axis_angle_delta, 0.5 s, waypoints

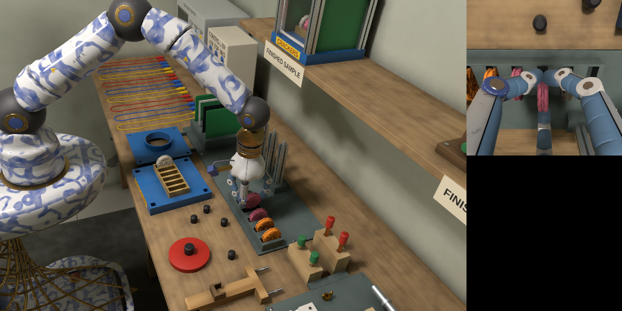R 531 -241 65, 0 0 -100, 50 87 0, 32, tips 0 -9 147, 6 3 146, -49 28 148. Base. Camera 168 -888 737, 36 72 -59, 91 -40 7

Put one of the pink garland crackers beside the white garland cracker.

position: -4.6 5.8 4.1; rotation: -0.05 0.08 1.00 0.8; gripper: 1.7; thumb: 0.0 0.1 0.0; index: -0.4 -0.1 -0.2; middle: 0.3 -0.2 0.0
base: 0.0 0.0 0.0
